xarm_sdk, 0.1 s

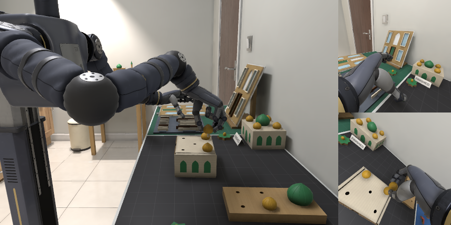R 564 -65 148, 0 0 -100, 99 17 0, 23, tips 16 27 124, 24 63 125, 6 66 126, -10 42 56, -22 42 51. L 498 257 139, 81 -8 -58, -38 -83 -41, 96, tips 15 20 118, 21 -114 119, 4 -115 121, -13 -115 117, -29 -113 96. Base. Camera 532 -797 378, -12 96 -24, 99 11 -2
right.set_servo_cartesian([563.8, -65.3, 148.2, 179.9, -0.1, 99.8])
right.set_gripper_position(201)
right.move_thumb(15.8, 27.2, 123.9)
right.move_index(23.8, 63.4, 124.8)
right.move_middle(6.0, 66.3, 125.6)
right.move_ring(-9.7, 42.2, 56.1)
right.move_little(-21.9, 42.0, 51.2)
left.set_servo_cartesian([498.2, 257.3, 139.0, -144.9, -44.4, -51.1])
left.set_gripper_position(850)
left.move_thumb(15.4, 20.4, 118.4)
left.move_index(20.8, -114.2, 119.1)
left.move_middle(4.3, -115.0, 120.6)
left.move_ring(-12.8, -114.7, 116.7)
left.move_little(-28.5, -112.6, 96.4)
base.move(0.0, 0.0, 0.0)

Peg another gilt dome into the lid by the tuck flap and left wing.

right.set_servo_cartesian([530.5, -26.8, 147.4, 180.2, -0.1, 99.9])
right.set_gripper_position(70)
right.move_thumb(17.4, 45.7, 118.7)
right.move_index(22.6, 56.1, 123.1)
right.move_middle(6.0, 56.0, 121.7)
right.move_ring(-10.6, 42.0, 56.3)
right.move_little(-21.3, 41.1, 51.8)
left.set_servo_cartesian([498.2, 257.2, 138.8, -144.9, -44.4, -51.1])
left.move_thumb(15.0, 20.1, 118.1)
left.move_index(20.8, -114.9, 118.6)
left.move_middle(4.4, -115.0, 120.6)
left.move_little(-28.4, -112.5, 96.2)
